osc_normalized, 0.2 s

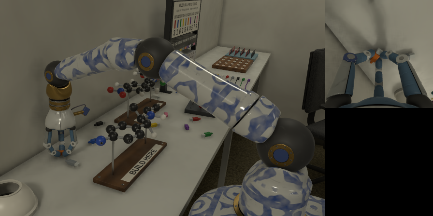R 682 -58 795, 0 0 -100, -64 77 0, 13, tips 0 -19 146, 9 6 145, -12 7 144. Base. Camera 84 649 1306, 34 -87 -36, -92 -39 7

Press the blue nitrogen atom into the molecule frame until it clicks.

[0.000, 0.000, 0.000, 0.000, 0.000, 0.000, 0.83, 0.000, -0.056, 0.019, 0.031, 0.039, 0.019, -0.007, 0.019, 0.001, 0.000, 0.000, 0.000]
